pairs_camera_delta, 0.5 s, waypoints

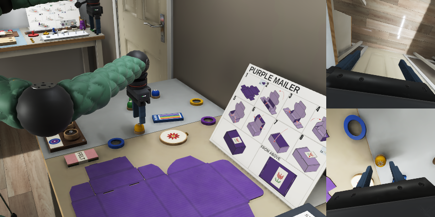R -88 32 1298, 2 90 43, -44 -38 81, 49. L -357 -420 1862, 1 90 43, -44 -38 81, 110. Base. Camera 647, -1 -90 -43

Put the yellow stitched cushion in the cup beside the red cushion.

R: position x=-1 y=+33 z=+17 | L: position x=+0 y=+0 z=+0 rotation rx=+0.0 ry=+0.0 rz=+0.0 | base forward=+0 left=+0 turn_left=+0.0
